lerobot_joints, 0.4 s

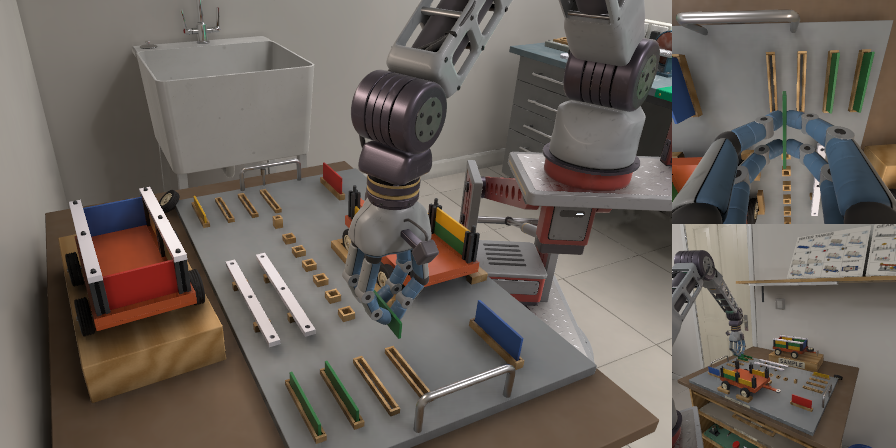R joints 39 42 90 -1 48 22, 760 -395 110, 0 -1 -100, 49 -87 1, 0, tips 18 -6 146, 18 8 146, -18 7 146, -18 -6 146. Torso joints 416. Base. Camera 1342 -412 546, -87 -7 -48, -8 100 1
{"j1.pos": 39.1, "j2.pos": 42.2, "j3.pos": 89.7, "j4.pos": -1.0, "j5.pos": 47.8, "j6.pos": 22.2, "grip.pos": 0, "thumb_x.pos": 18.4, "thumb_y.pos": -5.6, "thumb_z.pos": 145.6, "index_x.pos": 18.4, "index_y.pos": 7.8, "index_z.pos": 145.7, "middle_x.pos": -18.4, "middle_y.pos": 7.0, "middle_z.pos": 146.0, "ring_x.pos": -18.4, "ring_y.pos": -6.5, "ring_z.pos": 145.8, "t1.pos": 415.7, "forward.pos": 0.0, "left.pos": 0.0, "turn_left.pos": 0.0}

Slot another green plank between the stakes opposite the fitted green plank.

{"j1.pos": 43.8, "j2.pos": 28.8, "j3.pos": 104.4, "j4.pos": -4.1, "j5.pos": 47.2, "j6.pos": 19.6, "grip.pos": 0, "thumb_x.pos": 18.4, "thumb_y.pos": 17.3, "thumb_z.pos": 131.8, "index_x.pos": 18.4, "index_y.pos": -25.6, "index_z.pos": 123.4, "middle_x.pos": -18.4, "middle_y.pos": -27.1, "middle_z.pos": 122.8, "ring_x.pos": -18.4, "ring_y.pos": 26.7, "ring_z.pos": 123.6, "t1.pos": 415.7, "forward.pos": 0.0, "left.pos": 0.0, "turn_left.pos": 0.0}
